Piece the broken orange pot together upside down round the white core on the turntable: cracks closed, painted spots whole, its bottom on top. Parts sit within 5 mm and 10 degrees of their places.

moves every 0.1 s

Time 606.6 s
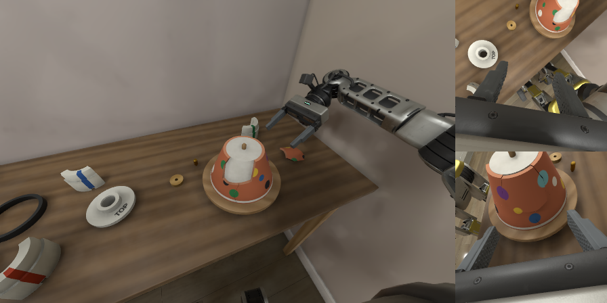C544 R539574341428554457452505588095e602547296 L439510273538584538584486447063e374520237 E490544

R515500509506506484500
R516502510507506484500 L500499499500500501500
R517504510507506484500
R519505510506507484500 L500500500
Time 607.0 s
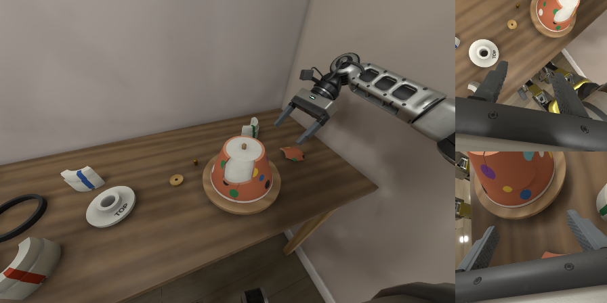C544 R547575345442576471463507593095e605542295 L438510273537585538584486448063e374519238 E490544

R520506511506507484500
R520507511507506484500
R522510512507506484500
R523511512506506485500
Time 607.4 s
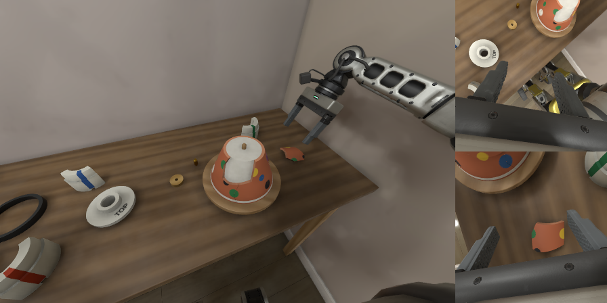C544 R556579350460590484474505596095e607538294 L438510273537585538584487447063e374519238 E490544

R519510510505506487500
R515509508504505489500
R514508507504504490500
R513508507504503490500
